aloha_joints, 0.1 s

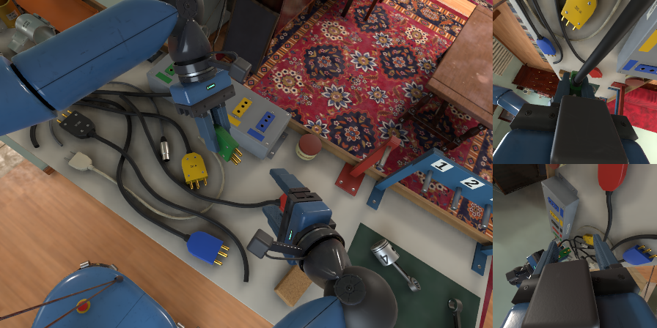R joints 15 10 97 48 -85 40, 584 -180 1027, 46 64 -61, -53 -35 -77, 68. L joints -13 41 55 38 -101 102, 602 -37 1029, -23 -56 -79, 97 -17 -16, 22. Torso joints 790. Camera 392 -179 1485, 40 14 -90, 58 -80 13
[-0.220, 0.723, 0.964, 0.657, -1.766, 1.777, 0.23, 0.264, 0.179, 1.697, 0.841, -1.486, 0.693, 0.73, 0.790]

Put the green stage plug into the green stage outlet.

[-0.202, 0.689, 1.085, 0.551, -1.839, 1.675, 0.08, 0.234, 0.251, 1.665, 0.683, -1.565, 0.767, 0.69, 0.790]
